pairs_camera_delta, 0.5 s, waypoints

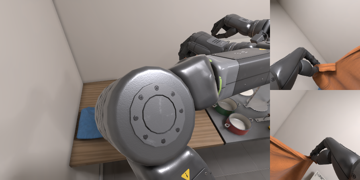R 339 -234 667, -37 20 91, -49 -87 -1, 0, tips 14 39 125, 24 46 124, 6 52 126, -10 43 56, -22 42 51. L 158 -102 488, -36 25 90, 53 85 -3, 0, tips 14 -36 125, 25 -47 125, 7 -50 126, -10 -43 56, -22 -41 51. Base. Camera 764, -4 -72 -69

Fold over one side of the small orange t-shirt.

R: position x=+3 y=+0 z=+0 rotation rx=+0.0 ry=-0.1 rz=+0.0 thumb thumb_x=+8 thumb_y=+47 thumb_z=-28 index index_x=-7 index_y=-18 index_z=-11 middle middle_x=-3 middle_y=-22 middle_z=-14 ring ring_x=+0 ring_y=+0 ring_z=+0 little little_x=+0 little_y=+0 little_z=+1 | L: position x=+3 y=+0 z=-1 rotation rx=+0.0 ry=-0.1 rz=+0.0 thumb thumb_x=+3 thumb_y=-23 thumb_z=-9 index index_x=-4 index_y=+9 index_z=-3 middle middle_x=-2 middle_y=+12 middle_z=-7 ring ring_x=+0 ring_y=+0 ring_z=+0 little little_x=+0 little_y=+0 little_z=+0 | base forward=-51 left=-136 turn_left=+9.7
